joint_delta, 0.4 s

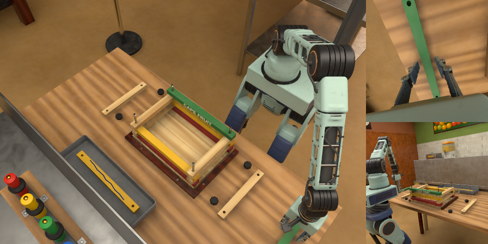R joints -41 52 1 88 -2 40 44, 445 370 42, 0 -1 -100, -1 -100 1, 52. Torso joints 401. Base. Camera 940 347 1154, -42 -40 -81, -68 73 -1

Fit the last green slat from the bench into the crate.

R500520499494500484499500 B500500500
